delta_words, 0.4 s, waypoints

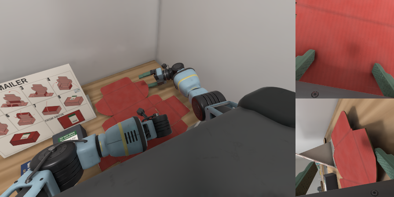R -18 539 555, -92 38 -1, 37 90 25, 110. L -7 597 277, -25 89 38, 83 0 55, 110. Base. Head -25 52. Camera 614, 0 79 62, 100 0 0

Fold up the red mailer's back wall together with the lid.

R left 13 down 1 near 32 tipnear 7 cw 1 tipleft 11 close 1 L left 1 down 10 near 1 tipnear 1 open 1 B500500500 E500500
